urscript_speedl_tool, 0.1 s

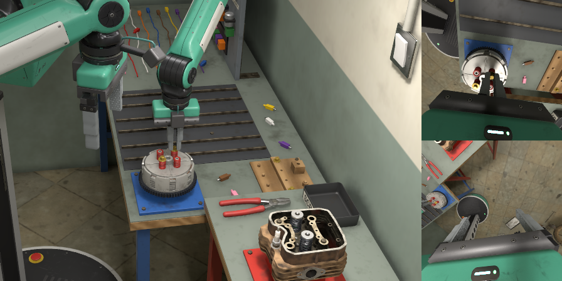R -141 636 978, 0 100 0, -20 0 -98, 110. L -36 1006 1456, 0 100 -1, 99 0 17, 9. Base. Camera 1138, 3 56 83, 100 -5 0

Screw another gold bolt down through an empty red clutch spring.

speedl(in_tool([0.000, 0.000, 0.000, 0.00, 0.00, 0.00]), a=5) # right
rq_move(0) # right
speedl(in_tool([0.000, 0.000, 0.000, 0.01, 0.01, 0.04]), a=5) # left
rq_move(203) # left
set_base([0.000, 0.000, 0.00])
